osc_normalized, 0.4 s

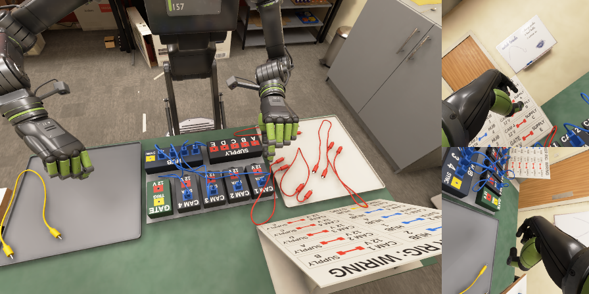R 522 -349 183, 43 -25 -87, 50 87 0, 15, tips 17 26 106, 17 68 108, 6 43 74, -10 40 66, -21 39 59. L 570 101 228, 71 -15 -68, -66 16 -73, 12, tips 15 -27 124, 15 -66 125, 6 -43 74, -10 -41 66, -21 -39 59. Base. Camera 793 -78 625, -54 16 -82, 21 98 5

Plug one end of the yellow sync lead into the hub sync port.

[-0.002, -0.001, -0.003, -0.005, 0.000, 0.000, 0.68, 0.000, 0.000, 0.000, 0.000, 0.000, 0.000, 0.000, 0.000, 0.000, 0.000, 0.000, 0.000, 0.000, 0.000, 0.000, -0.001, 0.001, 0.000, 0.000, 0.000, 0.000, 0.74, 0.000, 0.000, 0.000, 0.000, 0.000, 0.000, 0.000, 0.000, 0.000, 0.000, 0.000, 0.000, 0.000, 0.000, 0.000, -0.042, -0.346, 0.075]
